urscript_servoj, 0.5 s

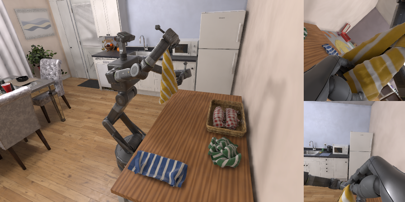R joints 106 19 -34 42 126 -105 -5, 449 -104 1456, -50 52 -69, 31 85 42, 0, tips 12 42 124, 22 49 125, 4 47 126, -13 47 121, -27 49 110. L joints 63 22 -52 74 139 -70 16, 442 -36 1171, -81 -59 -4, -59 81 0, 53, tips 15 -19 124, 21 -102 125, 4 -72 125, -12 -75 122, -27 -82 109. Torso joints 345. Base. Camera 825 -1260 1674, -37 80 -48, 92 39 -6
servoj([1.8436, 0.3274, -0.5954, 0.7334, 2.1932, -1.8284, -0.0960]) # right
rq_move(255) # right
set_thumb([0.012, 0.042, 0.124]) # right
set_index([0.022, 0.049, 0.125]) # right
set_middle([0.004, 0.047, 0.126]) # right
set_ring([-0.013, 0.047, 0.121]) # right
set_little([-0.027, 0.049, 0.110]) # right
servoj([1.0999, 0.3850, -0.9030, 1.2841, 2.4227, -1.2259, 0.2811]) # left
rq_move(114) # left
set_thumb([0.015, -0.019, 0.124]) # left
set_index([0.021, -0.102, 0.125]) # left
set_middle([0.004, -0.072, 0.125]) # left
set_ring([-0.012, -0.075, 0.122]) # left
set_little([-0.027, -0.082, 0.109]) # left
set_torso([0.345])
set_base([0.000, 0.000, 0.0000])

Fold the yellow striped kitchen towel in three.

set_thumb([0.018, 0.065, 0.115]) # right
set_index([0.020, 0.036, 0.120]) # right
set_middle([0.004, 0.041, 0.123]) # right
servoj([1.0951, 0.3972, -0.8972, 1.2929, 2.4121, -1.2019, 0.2823]) # left
rq_move(136) # left
set_thumb([0.015, -0.024, 0.124]) # left
set_index([0.021, -0.104, 0.125]) # left
set_middle([0.004, -0.062, 0.125]) # left
set_ring([-0.012, -0.065, 0.122]) # left
set_little([-0.027, -0.074, 0.109]) # left
set_base([0.000, 0.000, -0.0001])
